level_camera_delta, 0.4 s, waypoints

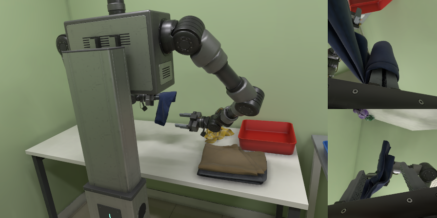R 54 459 1229, -89 1 46, -40 48 -78, 70. L -11 331 1297, 100 8 -2, 5 -46 89, 4. Base. Camera 636, -2 30 95, 100 8 0

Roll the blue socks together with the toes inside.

R489502506471480514500 L495496491507511497496 B500500500
